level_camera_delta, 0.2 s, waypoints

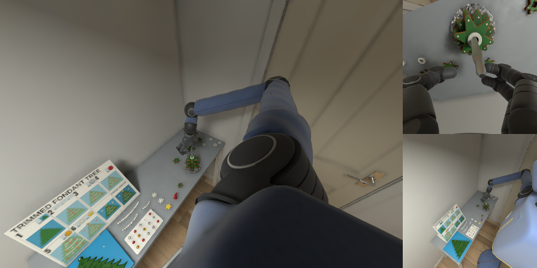R -99 755 649, -13 98 16, -79 -1 -61, 51, tips 0 -37 161, 15 36 163, -15 36 163. Base. Head -55 43. Camera 899, 0 68 73, 100 0 0

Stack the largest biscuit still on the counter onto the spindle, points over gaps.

R504520555491495493501t500500500i500500500m500500500 B500500500
